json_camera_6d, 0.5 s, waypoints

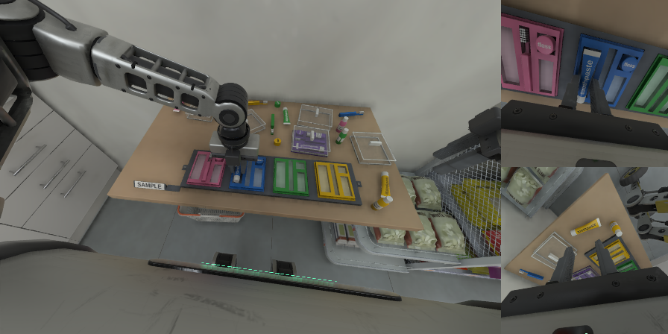R 413 -13 358, -15 47 87, -53 71 -47, 36. L -36 4 479, 0 55 83, 99 9 -6, 20. Base. Head 7 56. Camera 429, 0 -55 -83
{"right": {"position": [0.413, -0.013, 0.358], "rotation": [0.837, 0.529, -0.140, -0.526, 0.708, -0.471], "gripper": 0.036}, "left": {"position": [-0.036, 0.004, 0.479], "rotation": [0.114, -0.827, 0.550, 0.994, 0.094, -0.063], "gripper": 0.020}, "base": [0.000, 0.000, 0.000], "head": [0.119, 0.985]}

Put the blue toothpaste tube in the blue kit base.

{"right": {"position": [0.413, -0.013, 0.359], "rotation": [0.837, 0.529, -0.140, -0.526, 0.708, -0.471], "gripper": 0.036}, "left": {"position": [-0.036, 0.007, 0.485], "rotation": [0.114, -0.828, 0.549, 0.993, 0.095, -0.063], "gripper": 0.018}, "base": [0.000, 0.000, 0.000], "head": [0.118, 0.984]}
